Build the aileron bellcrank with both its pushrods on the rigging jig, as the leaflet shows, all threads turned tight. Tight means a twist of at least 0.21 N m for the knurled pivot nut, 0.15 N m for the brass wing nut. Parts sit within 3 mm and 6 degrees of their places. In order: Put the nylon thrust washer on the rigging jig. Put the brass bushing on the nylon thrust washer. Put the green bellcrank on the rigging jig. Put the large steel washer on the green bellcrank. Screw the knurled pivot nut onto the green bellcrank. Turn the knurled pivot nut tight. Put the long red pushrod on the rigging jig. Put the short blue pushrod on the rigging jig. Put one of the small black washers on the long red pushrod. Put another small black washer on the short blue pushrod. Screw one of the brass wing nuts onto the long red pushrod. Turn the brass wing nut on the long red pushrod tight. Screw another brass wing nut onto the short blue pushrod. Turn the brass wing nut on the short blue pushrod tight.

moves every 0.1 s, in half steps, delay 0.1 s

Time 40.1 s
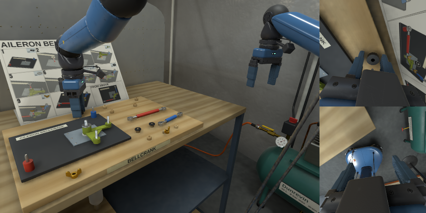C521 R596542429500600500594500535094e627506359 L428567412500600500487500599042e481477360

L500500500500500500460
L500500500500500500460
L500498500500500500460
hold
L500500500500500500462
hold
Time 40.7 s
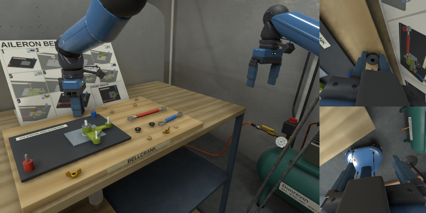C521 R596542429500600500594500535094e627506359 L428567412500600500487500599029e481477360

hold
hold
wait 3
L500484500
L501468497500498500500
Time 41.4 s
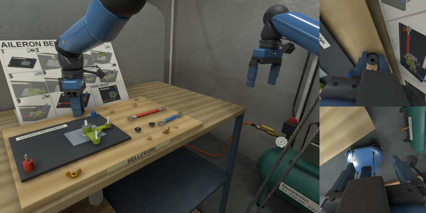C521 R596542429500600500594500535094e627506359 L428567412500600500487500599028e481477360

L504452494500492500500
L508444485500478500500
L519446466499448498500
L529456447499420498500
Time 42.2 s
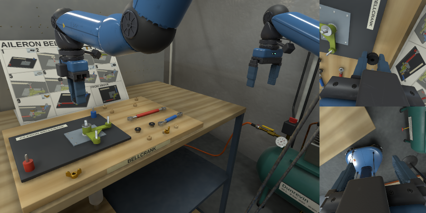C521 R596542429500600500594500535094e627506359 L435550397499600501422499563028e495494344

L534500435499400498500
L534502438499402498500
L533502436500402500500
L532500439498406501500
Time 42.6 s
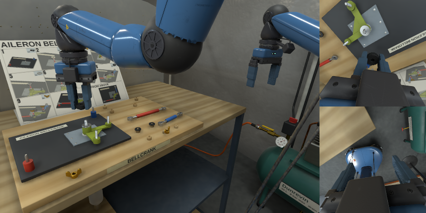C521 R596542429500600500594500535094e627506359 L443550383500600501400500491028e505501333

L527500451497422499500
L519500466500444500500
L509500482500470500500
hold
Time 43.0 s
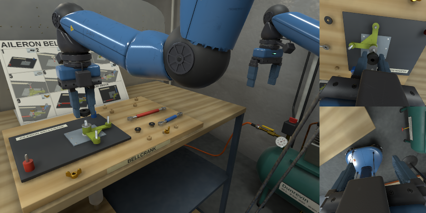C521 R596542429500600500594500535094e627506359 L449550372500600500423500437028e513504326

hold
hold
L500504500
L500508500
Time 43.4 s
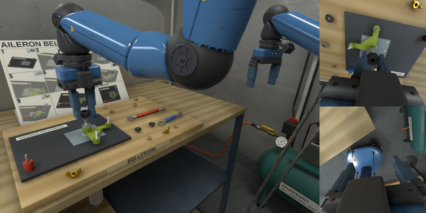C521 R596542429500600500594500535094e627506359 L449550372500600500425500434028e513504325

L502510499
L502510499
L500508500
L500508500
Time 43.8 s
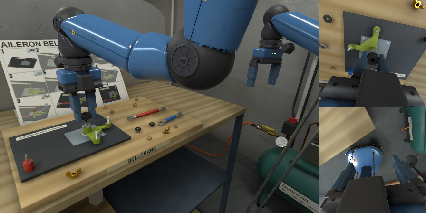C521 R596542429500600500594500535094e627506359 L449552372500600500425500434028e514504325

hold
L500500500
hold
hold
L500508500
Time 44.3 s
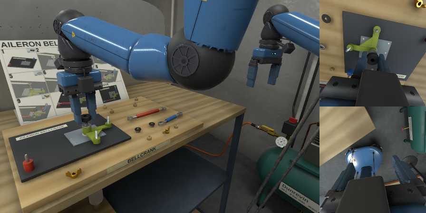C521 R596542429500600500594500535094e627506359 L449553372500600500425500434028e514504325

L500516500500508500500
L500512500500550500500
L502504499500594500500
L500502500500612500500
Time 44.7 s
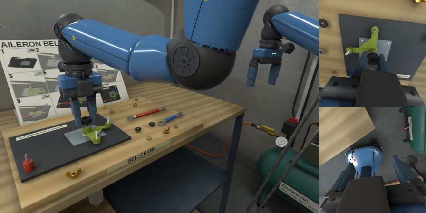C521 R596542429500600500594500535094e627506359 L449555372500600500415500447028e514504325

L500502500500616500500
L500502500500618500500
L500502500500618500500
L502502499500618500500
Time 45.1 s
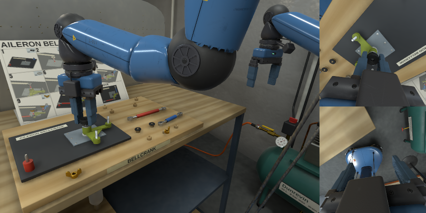C521 R596542429500600500594500535094e627506359 L449555372500600500405500532028e514504325

L502502499500618500500
L502502499500616500500
L500502500500616500500
L500502500500616500500
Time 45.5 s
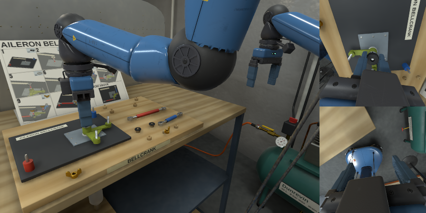C521 R596542429500600500594500535094e627506359 L449555372500600500466500594028e514504325

L500502500500618500500
L500502500500618500500
L500502500500616500500
L500502500500616500500
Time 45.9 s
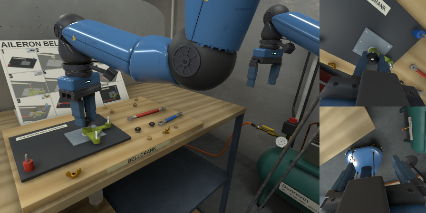C521 R596542429500600500594500535094e627506359 L449555372500600500552500585028e514504325

L500502500500618500500
L500502500500618500500
L500502500500618500500
L500502500501616502500
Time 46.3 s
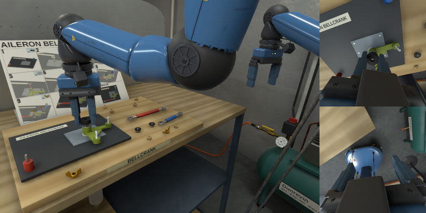C521 R596542429500600500594500535094e627506359 L449555372500600500599500512028e514504325

L500502500501616502500
L500502500500618500500
L500502500500618500500
L500502500501616502500
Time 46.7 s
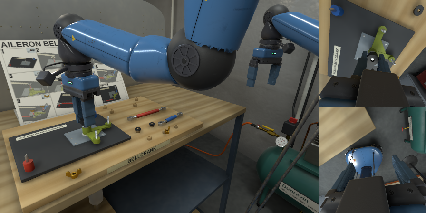C521 R596542429500600500594500535094e627506359 L449556372500600500571500430028e514504325

L500502500501616502500
L500502500500618500500
L500502500500610500500
L500502500500568500500
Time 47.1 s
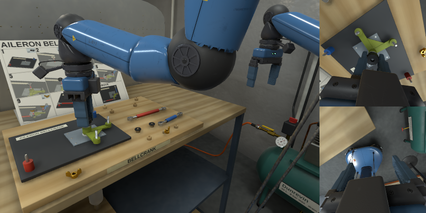C521 R596542429500600500594500535094e627506359 L449556372500600500489500401028e514504325

hold
hold
hold
L500502500500500500510
L500502500500500500509
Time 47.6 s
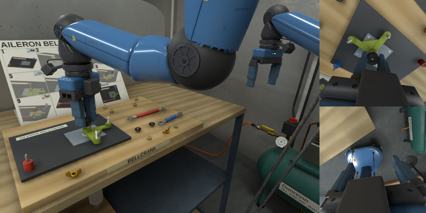C521 R596542429500600500594500535094e627506359 L449556372500600500460500408028e514504325

hold
hold
hold
hold
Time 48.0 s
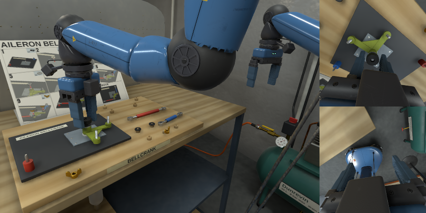C521 R596542429500600500594500535094e627506359 L449556372500600500460500408037e514504325

L500498500500472500500
L502496499500424500500
L502496499500394500500
L500498500500386500500
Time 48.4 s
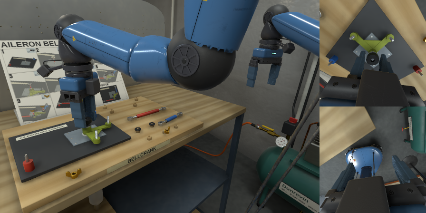C521 R596542429500600500594500535094e627506359 L449556372500600500487500401037e514504325

L500500500500384500500
L500500500500382500500
L500500500500382500500
L500500500500384500500
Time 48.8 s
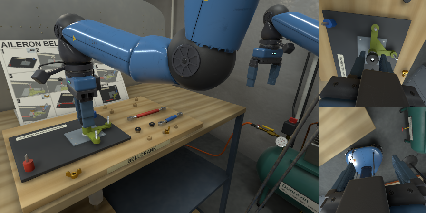C521 R596542429500600500594500535094e627506359 L449555372500600500568500427037e514504325

L500500500500384500500
L500500500500384500500
L500498500500384500500
L500498500500382500500
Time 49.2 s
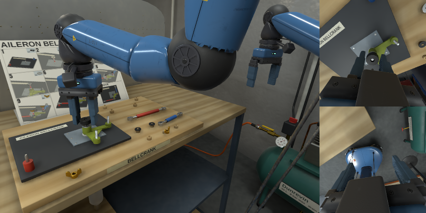C521 R596542429500600500594500535094e627506359 L449556372500600500600500508037e514504325

L500500500500382500500
L502500499500384500500
L500500500500384500500
L500500500500384500500
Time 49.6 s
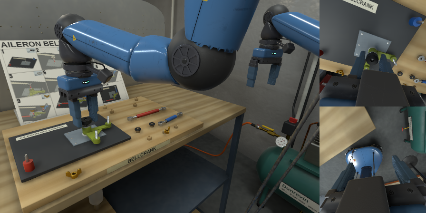C521 R596542429500600500594500535094e627506359 L449555372500600500556500583037e514504325

L500500500502384499500
L500498500502384499500
L499498498500382500500
L500500500500382500500
